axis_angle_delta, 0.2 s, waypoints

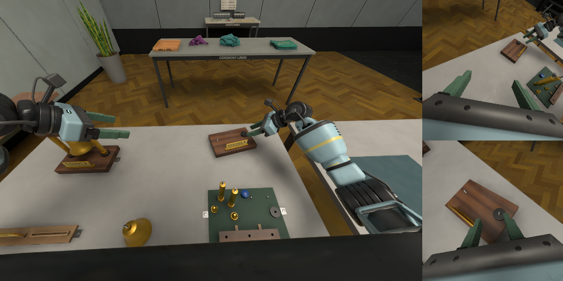R 635 -214 907, 33 59 -73, 87 -48 0, 47. L 489 262 1085, 53 -55 -65, -72 -70 1, 90. Base. Camera 165 -3 1367, 67 -3 -74, -4 -100 0

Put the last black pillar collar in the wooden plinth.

right position: -5.8 -1.2 0.7; rotation: -0.07 0.07 0.99 3.4
left position: 0.0 0.0 0.0
base: 0.0 0.0 0.0
